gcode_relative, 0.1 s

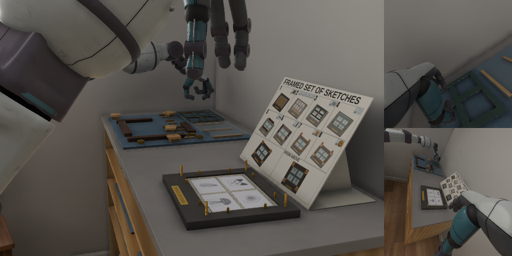R 438 -569 381, 0 0 -100, 71 71 0, 119, tips 21 -14 152, 30 130 154, 6 130 155. L 950 656 93, 0 -1 -100, -99 11 0, 19, tips 24 -30 133, 25 -86 135, 8 -54 92. Base. Camera 191 -1079 427, 38 89 -24, 92 -39 0

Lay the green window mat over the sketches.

T2 G91 G1 X2.4 Y6.0 Z-13.0 A0.0 B0.0 C0.0 S19.3
